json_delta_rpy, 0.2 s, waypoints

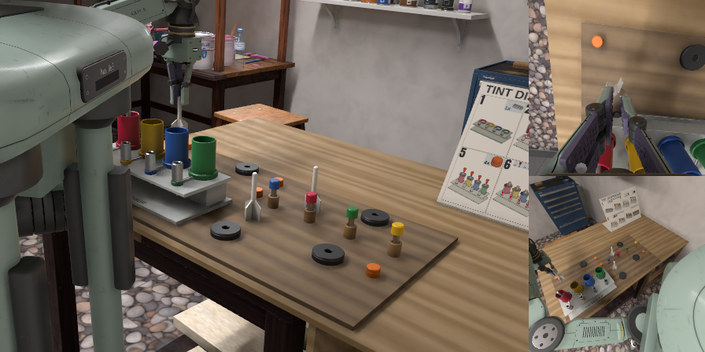R 777 -87 173, 0 0 -100, -48 -88 0, 9. Base. Camera -534 -393 498, 93 6 -36, 9 -99 6

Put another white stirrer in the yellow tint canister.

{"arm": {"position": {"x": -24.9, "y": 5.1, "z": 47.0}, "rotation": {"roll": 0.0, "pitch": 0.0, "yaw": 6.5}, "grip": 0.05}, "base": {"forward": -0.1, "left": 0.0, "turn_left": 0.0}}
